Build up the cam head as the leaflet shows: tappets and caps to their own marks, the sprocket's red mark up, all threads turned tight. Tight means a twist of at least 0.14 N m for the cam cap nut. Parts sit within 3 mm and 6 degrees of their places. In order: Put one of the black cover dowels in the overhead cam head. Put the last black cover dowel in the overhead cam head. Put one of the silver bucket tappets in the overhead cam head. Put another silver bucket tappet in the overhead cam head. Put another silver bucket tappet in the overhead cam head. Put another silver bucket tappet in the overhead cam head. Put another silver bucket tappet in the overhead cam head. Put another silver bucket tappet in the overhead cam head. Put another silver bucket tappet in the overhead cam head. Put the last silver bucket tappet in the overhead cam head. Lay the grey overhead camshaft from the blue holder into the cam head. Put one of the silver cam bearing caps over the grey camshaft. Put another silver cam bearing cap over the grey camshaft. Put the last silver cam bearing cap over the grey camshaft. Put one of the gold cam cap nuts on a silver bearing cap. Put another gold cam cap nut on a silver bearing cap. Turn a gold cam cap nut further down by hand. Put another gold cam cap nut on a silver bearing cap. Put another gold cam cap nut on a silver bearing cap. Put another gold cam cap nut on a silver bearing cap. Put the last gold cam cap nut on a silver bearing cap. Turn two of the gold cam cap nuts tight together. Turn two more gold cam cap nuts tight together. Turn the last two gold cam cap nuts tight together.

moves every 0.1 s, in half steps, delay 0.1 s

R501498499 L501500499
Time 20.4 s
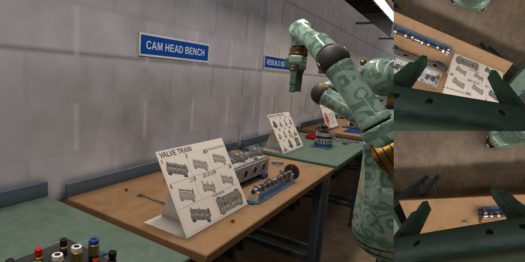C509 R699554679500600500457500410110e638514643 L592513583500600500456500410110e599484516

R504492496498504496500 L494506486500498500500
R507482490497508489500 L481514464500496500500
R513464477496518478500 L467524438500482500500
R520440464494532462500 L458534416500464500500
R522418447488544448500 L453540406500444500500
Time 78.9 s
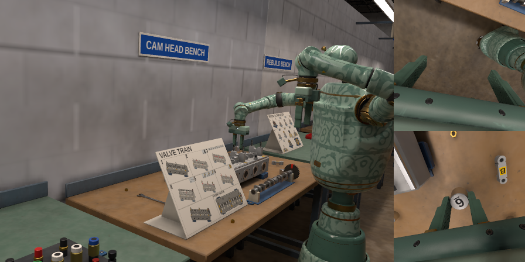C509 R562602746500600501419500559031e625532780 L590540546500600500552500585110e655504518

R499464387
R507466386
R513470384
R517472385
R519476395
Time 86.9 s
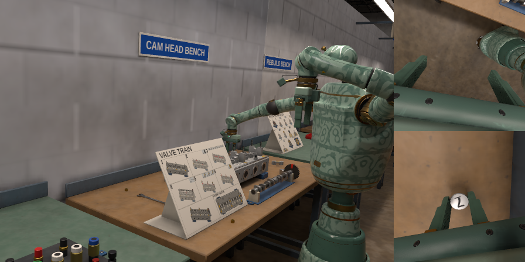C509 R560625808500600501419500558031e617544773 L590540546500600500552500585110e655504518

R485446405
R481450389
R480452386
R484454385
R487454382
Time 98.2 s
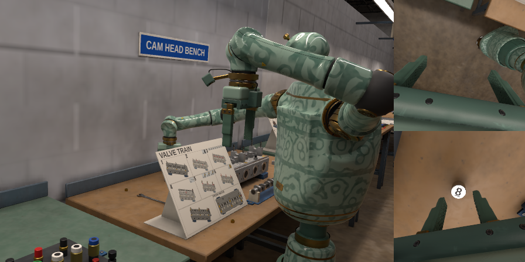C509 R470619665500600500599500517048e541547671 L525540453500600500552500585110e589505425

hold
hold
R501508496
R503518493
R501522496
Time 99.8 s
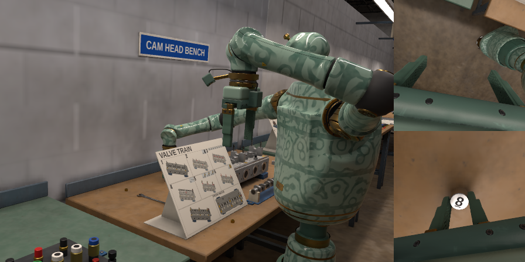C509 R470629665500600501599500516031e539552667 L525540453500600500552500585110e589505425

R500500500500500500490
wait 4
R507472503
R516444507
R546432522500504500500
R580434535498508500500
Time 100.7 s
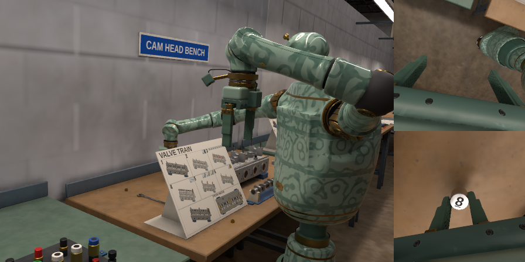C509 R472621666499600501599501516031e542549671 L524540453500600500552500585110e589505425

R602442544498514500500
R612450548498522498500
R616456547499526496500
R614460548500528498500
R614462548498530498500
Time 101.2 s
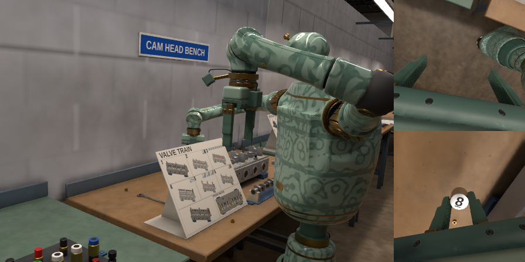C509 R501607678499600501600501498031e567534690 L525540453500600500552500585110e589505425

R614460548498530498500e600416516
R616460549500530498500e602424505
R616460549500530498500
R616460549498530498500
R614462550498530498500
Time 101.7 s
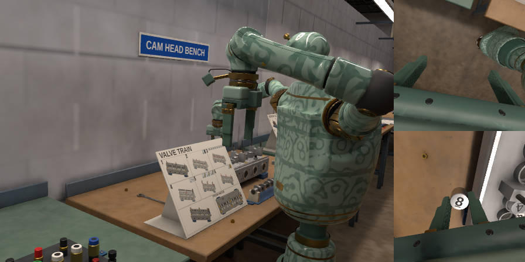C509 R532597691499600501595501470031e595511693 L525539453500600500552500585110e589504425

R614460550500530500500e599450467
R614462548500528500500e598460461
R616464549500526498500e590464455
R614470548500522498500e578470453
R602486544500516500500e565484461
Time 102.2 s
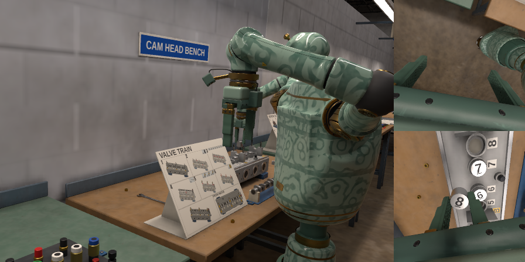C509 R563587705499600501584501446031e621498684 L525540453500600500552500585110e589505425

R589506537500510500500
R555526524
R521538512
R505526503
hold
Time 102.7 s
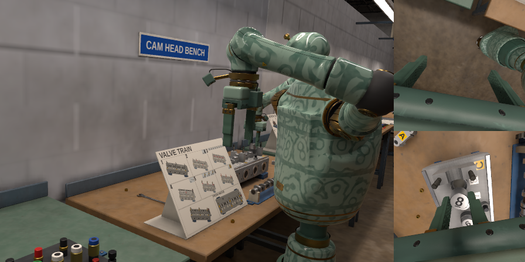C509 R579592711499600501581501441031e632498678 L525540453500600500552500585110e589505425

hold
R500498500
R500502502
R504508507498500498500
R509516510
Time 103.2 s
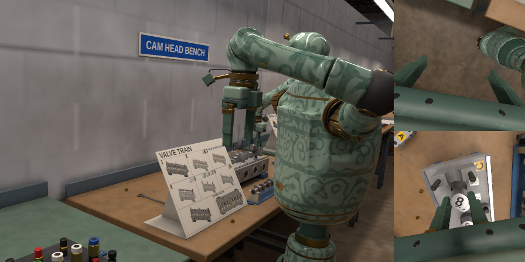C509 R579593712499600501581501441031e632498678 L525540453500600500552500585110e589505425

R506520507
R502522502
R500522500
R500522500
R500518500
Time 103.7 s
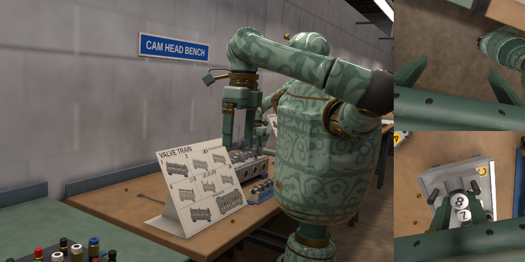C509 R580599713500600500581500441031e630501680 L525540453500600500552500585110e589505425

R502514500
R500508500
R500502500
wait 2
R500500500500500500511
hold
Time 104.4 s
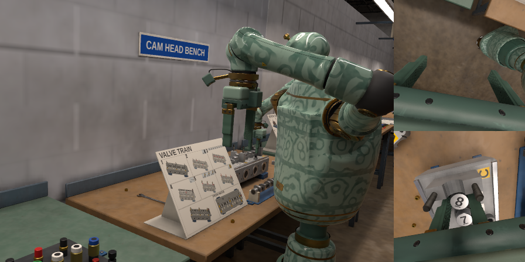C509 R580601713500600500581500441031e629503681 L525540453500600500552500585110e589505425

hold
hold
R500484500e507498494
R500458500e511484487
R482440492e503472487
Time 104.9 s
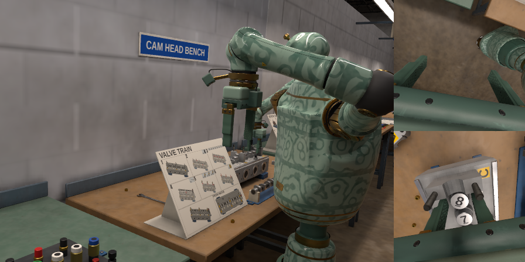C509 R580600713500600500581500441042e630503681 L525540453500600500552500585110e589505425

R452434478e487472497
R422448465e466482512
R398472458e445496527
R386492452500500500504e428512537
R384502449e421524539
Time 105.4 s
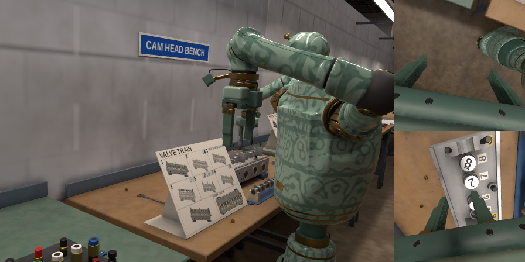C509 R564586706500600500581500441042e624497682 L525540453500600500552500585110e589504425

R386508448e416532536
R387512446e409540533
R390516443e408546527
R395516436e408554521
R399518427500500502503
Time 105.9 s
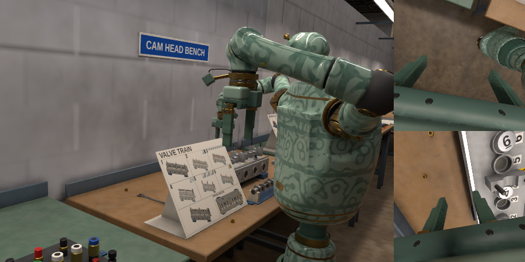C509 R532588692501600500581500441046e600506692 L525539453500600500552500585110e589504425

R408520421
R414522411
R423522405
R432524399
R441526395
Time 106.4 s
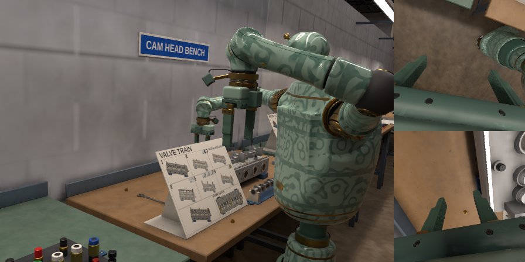C509 R507594669500600500581500441049e574526692 L525540453500600500552500585110e589504425

R450526390
R459526384
R465526383
R467528384498500500500e426544439
R467530384
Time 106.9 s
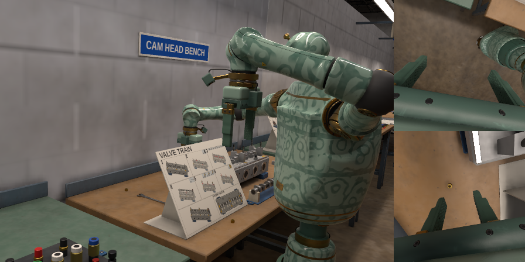C509 R493602637500600501581500441049e552545680 L525540453500600500552500585110e589504425

R469534384
R473542393
R476552411
R484556438
R493554471
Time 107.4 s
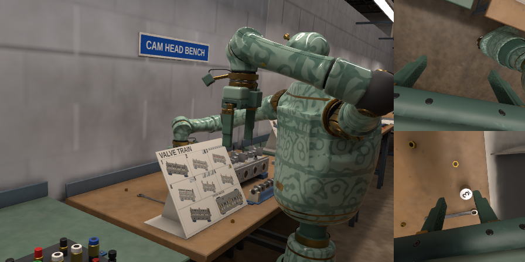C509 R485613608501600500581500441049e535556660 L525540453500600500552500585110e589505425

R500540492
R502518500
hold
hold
hold
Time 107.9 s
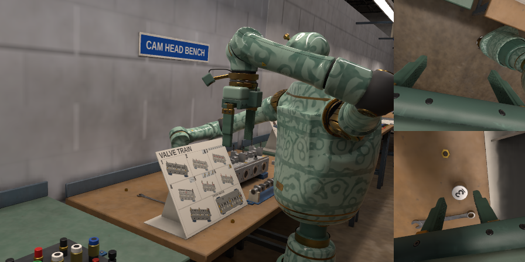C509 R484621603500600500581500441049e534561655 L525540453500600500552500585110e589505425

hold
R500498502
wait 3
R502508502
R504518501
R504524499
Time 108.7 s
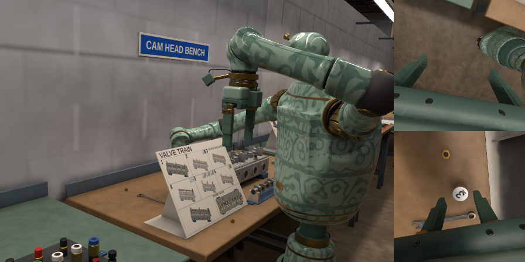C509 R484623604500600500581500441049e534561656 L525540453500600500552500585110e589505425

R502524500
R502522502
R502518502
R502512500
hold
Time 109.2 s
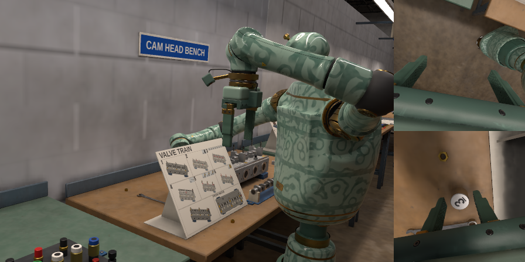C509 R484629604500600500581500441049e536564655 L525540453500600500552500585110e589505425

R500498500
R500498500500500500460
R500498500500500500460
R500498500500500500468
hold
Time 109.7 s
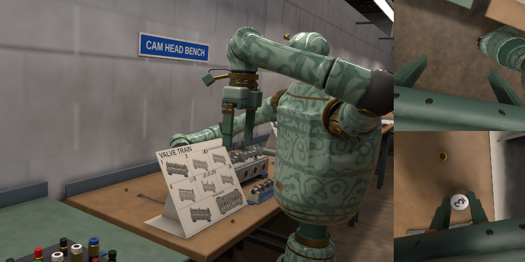C509 R484629604500600500581500441031e536564654 L525540453500600500552500585110e589505425

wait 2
R501474504
R503446514
R506434546
R508432578
R511440600
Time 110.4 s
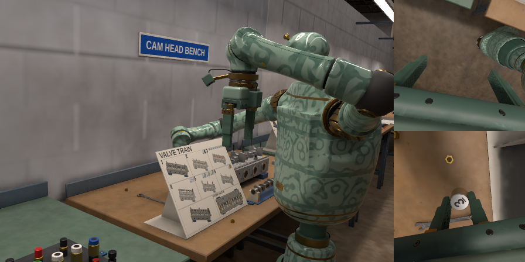C509 R485619608500600500581500441031e536559660 L525540453500600500552500585110e589505425

R513448610
R514454614
R520456614
R533456609
R550458601
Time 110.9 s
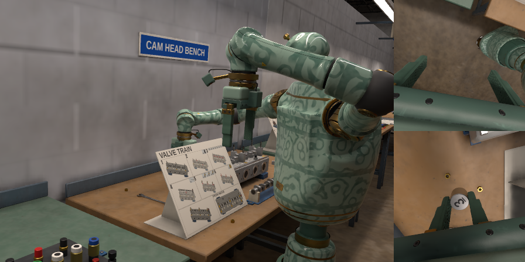C509 R489605638500600500581500441031e549547678 L525540453500600500552500585110e589505425

R571460586
R588462570
R602466550
R612472534
R620476522e601406512
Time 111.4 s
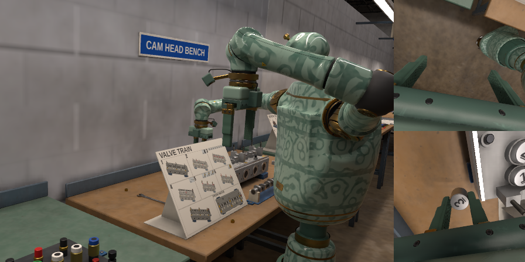C509 R509595660499600500581501441031e573527692 L525540453500600500552500585110e589505425

R621478515
R613484511
R598492508
R569506505
R540518503
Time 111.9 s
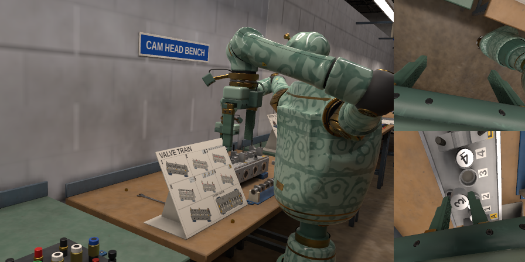C509 R540590664499600500581501441031e600504691 L525540453500600500552500585110e589504425

R517514502
R506504501500498500500
hold
hold
R500508500
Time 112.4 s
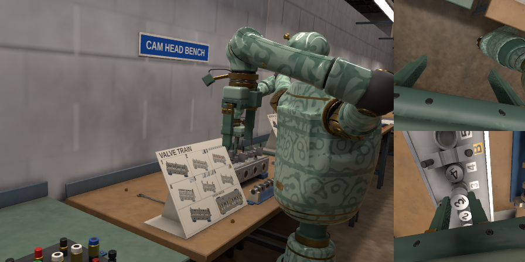C509 R545592664500600500581500442031e604502690 L525540453500600500552500585110e589504425

R500516500
R500520500
R500522500
R500522500
R500520500
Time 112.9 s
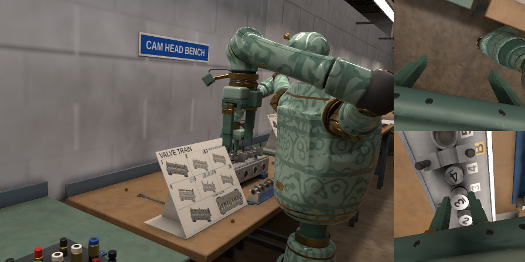C509 R545597664500600500581500442031e601504691 L525540453500600500552500585110e589504425

R500518500
R500514500
R502508500
hold
hold
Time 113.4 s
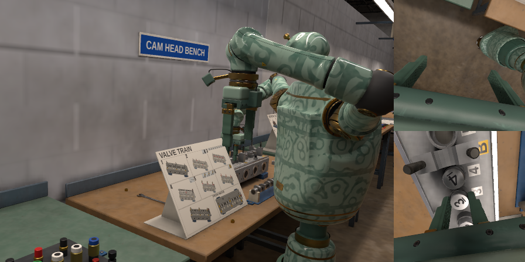C509 R545601664500600500581500442031e599506692 L525540453500600500552500585110e589504425

hold
R500500502500500500511
hold
hold
hold
R500484500
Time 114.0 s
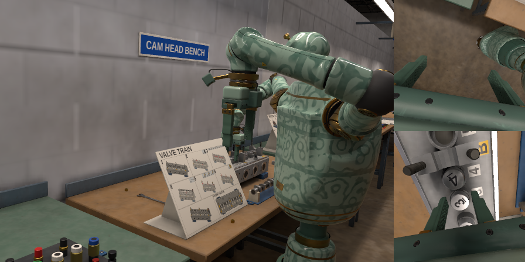C509 R545601665500600500581500442042e599506692 L525540453500600500552500585110e589504425

R500460500
R502436500
R502420498e540476487
R500422498
R500438500
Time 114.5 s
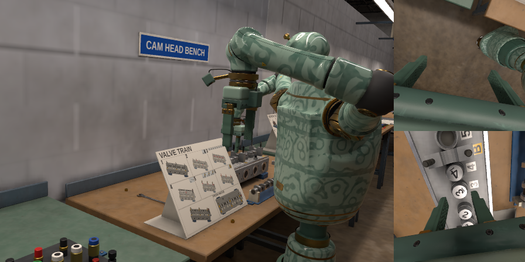C509 R545588664500600500581500442042e605501689 L525540453500600500552500585110e589505425

R500462500
R500484500
hold
hold
B499499499
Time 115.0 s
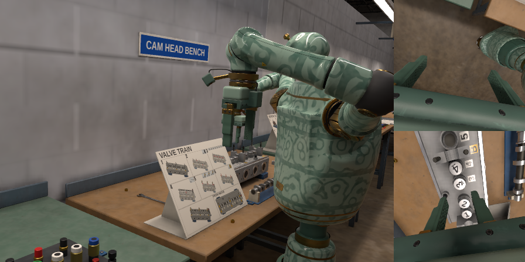C509 R545579664500600500581500442042e609498688 L525540453500600500552500585110e589505425

B497496496
B494492492
B490488487
B486485482
B483481479
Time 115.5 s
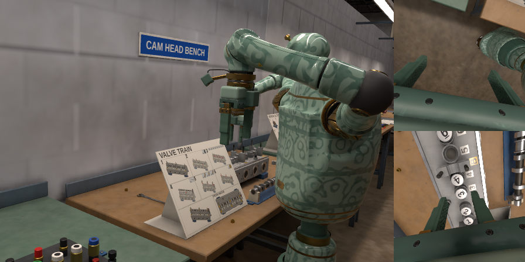C509 R551579671500600500579500439042e614498692 L524540460500600500555500584110e588505429

B480477475
B477474472
B475472469
B473469466
B471467464
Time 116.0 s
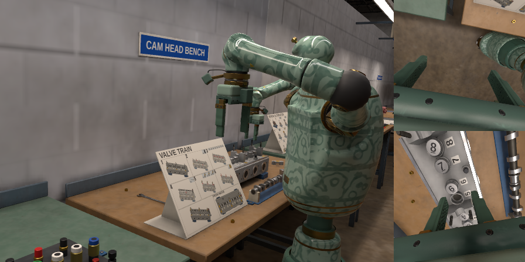C509 R574579693500600500572500431042e637498705 L525540486500600500563500577110e585505447

B469466462
B468465461
B468465461
B469465461
B469465461
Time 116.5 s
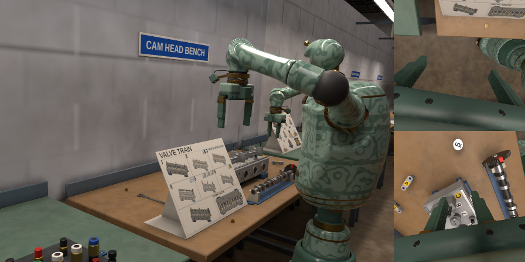C509 R609579718500600500561500421042e673498721 L530539521500600500574500567110e584505474

B470466463
B471467464
B472470467
B474472469
R500498497 B478475472
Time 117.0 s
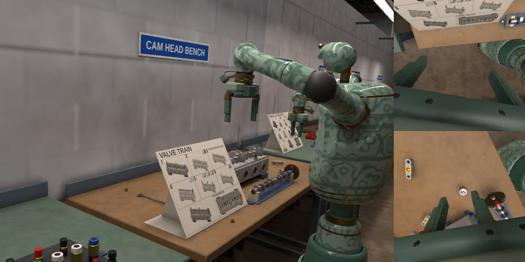C509 R645579738500600500550500413042e710498732 L539539553500600500583500556110e586505499

B481478475
B483480479
B486484483
B490489488
B494493492
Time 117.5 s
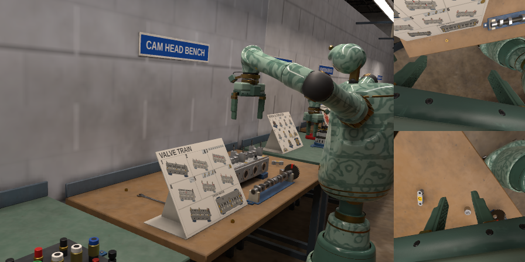C509 R668579747499600500543500409042e734498736 L547539572500600500587500549110e589505515

B497496496
hold
hold
hold
R493490495
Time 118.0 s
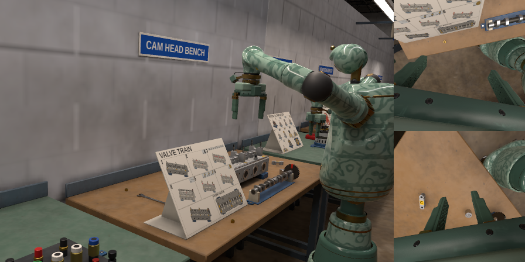C509 R671579747500600500542500409042e738498736 L548540574500600500588500548110e590505518

R481486491
R461510481
R445540472500500500503
R428562466
R419572463
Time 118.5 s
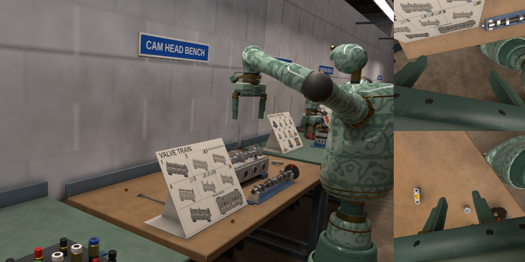C509 R661584743500600500541500409045e731503743 L548540574500600500588500548110e590505518

R418576461
R420576460501500501503
R420578460
R419576463
R428572466500502500500
